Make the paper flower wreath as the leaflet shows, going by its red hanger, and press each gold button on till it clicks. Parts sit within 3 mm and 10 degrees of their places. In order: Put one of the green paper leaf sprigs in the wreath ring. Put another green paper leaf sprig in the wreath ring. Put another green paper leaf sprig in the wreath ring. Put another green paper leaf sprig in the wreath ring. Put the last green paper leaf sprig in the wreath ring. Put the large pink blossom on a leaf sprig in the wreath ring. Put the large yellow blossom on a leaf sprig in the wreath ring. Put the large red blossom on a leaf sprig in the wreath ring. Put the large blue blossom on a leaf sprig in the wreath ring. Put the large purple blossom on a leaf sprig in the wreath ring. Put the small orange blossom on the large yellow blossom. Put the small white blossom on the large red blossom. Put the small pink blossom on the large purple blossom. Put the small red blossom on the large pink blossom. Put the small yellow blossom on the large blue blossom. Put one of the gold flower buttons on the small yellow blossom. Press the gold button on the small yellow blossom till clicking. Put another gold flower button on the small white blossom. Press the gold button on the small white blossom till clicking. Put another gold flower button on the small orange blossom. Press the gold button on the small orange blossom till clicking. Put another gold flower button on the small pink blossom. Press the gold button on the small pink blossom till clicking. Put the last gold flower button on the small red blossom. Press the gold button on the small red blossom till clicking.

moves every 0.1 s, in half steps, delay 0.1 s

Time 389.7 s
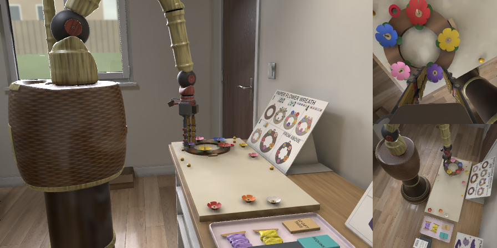C513 R500596584500600500464500407046e472427569

hold
R499498497
hold
hold
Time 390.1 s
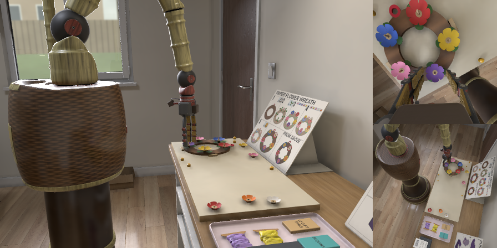C513 R500596584501600500464500407064e472427569

hold
R498486499
R499472497500500500484
R506464477
R513464450
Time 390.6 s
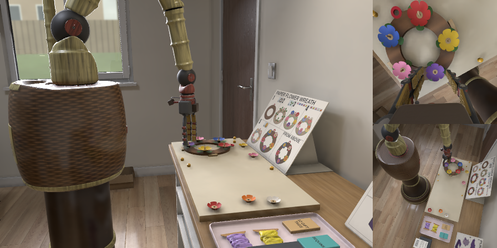C513 R500594584501600500464500407064e471425568

R524474424
R532486405
R534496395
R534498395
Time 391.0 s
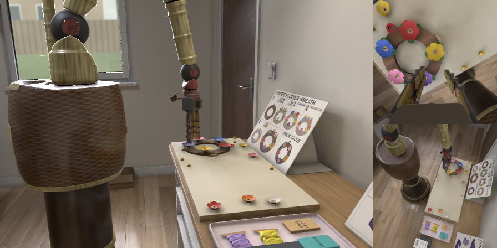C513 R505589570500600501464501407050e473420557

R533498396
R533498396
R533498396497502501500
R531498395
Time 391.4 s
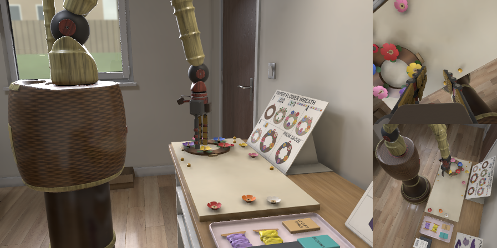C513 R512589548500600501464501407048e478420541

R533498396
R534498395
R533496396
R533498396
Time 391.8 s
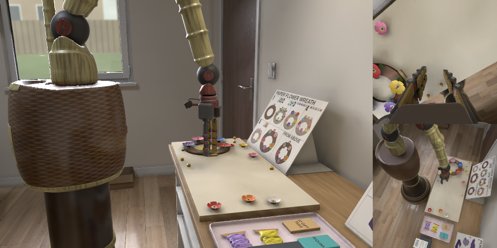C513 R520589525500600501463501407048e481422525

R532498398
R534496399
R534496399
R534496399
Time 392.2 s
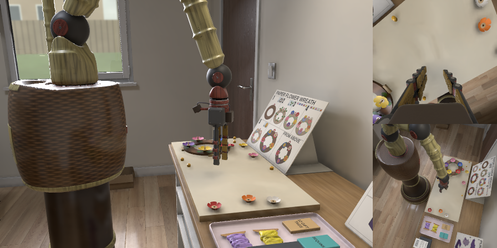C513 R527589503500600501463501407048e483425511

R534496399
R531498400
R532496398
R531496400
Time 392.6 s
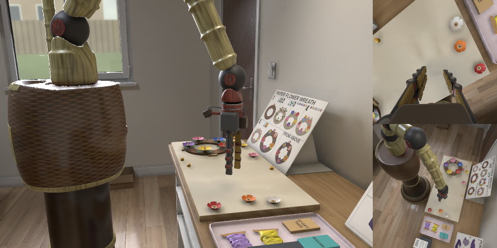C513 R535589481500600501464501407048e484430498

R529504406
R528516415
R519526440
R509532470498502499500
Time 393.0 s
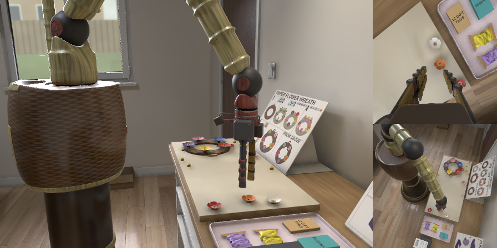C513 R542591460499600501464501407048e485437486

R500524493
R497508501
hold
hold
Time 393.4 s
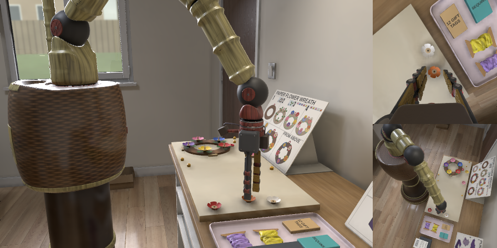C513 R544597456500600501463500407048e487443484

hold
hold
R499500502
R498504503500498500500
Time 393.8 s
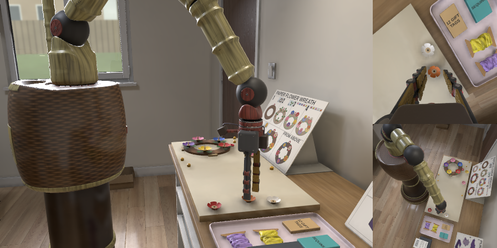C513 R543597456500600500463500407048e487443484

R497510505
R498512503
R496512502498500499484
hold
